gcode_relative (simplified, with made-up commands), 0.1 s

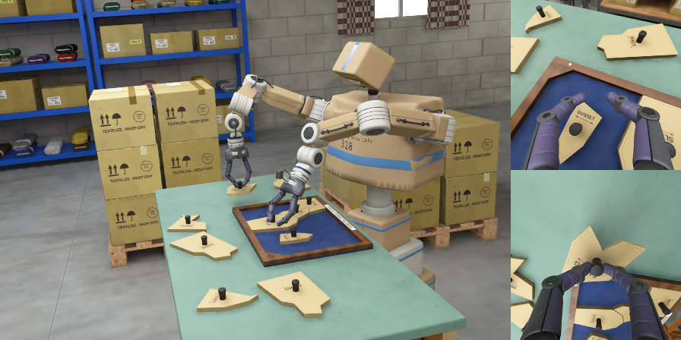R 449 -298 912, 2 5 -100, -96 27 0, 11, tips 0 -13 146, 0 15 146. L 571 58 897, 68 0 -73, 0 -100 0, 31, tips 0 24 146, 0 -23 147. Base. Camera 1529 1257 1508, -57 -77 -28, -79 61 -7

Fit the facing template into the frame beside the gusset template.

T1 G91 G1 X0.8 Y10.0 Z0.0 A0.0 B0.1 C-4.0 S0.0
T2 G91 G1 X0.0 Y0.0 Z0.0 A0.0 B0.0 C0.0 S31.3
